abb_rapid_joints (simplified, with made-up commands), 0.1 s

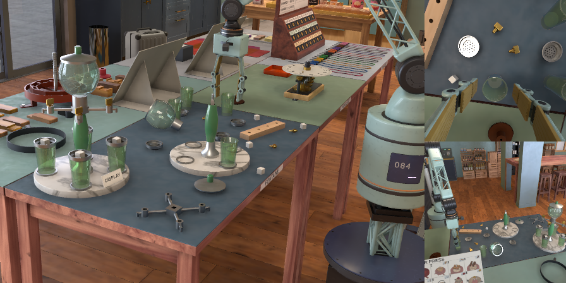R joints 95 32 110 0 38 -75, -29 -704 90, 0 0 -100, -33 -94 0, 87. Torso joints 18. Camera 2210 -547 738, -93 -9 -36, -11 99 5
MoveAbsJ [94.8,32.1,110.3,0.1,37.6,-75.4], v10, fine, tool0;
g_MoveTo 86.9;
Set_torso [18.3];

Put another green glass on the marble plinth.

MoveAbsJ [94.6,32.0,110.4,-0.7,37.4,-74.5], v40, fine, tool0;
g_MoveTo 53.9;
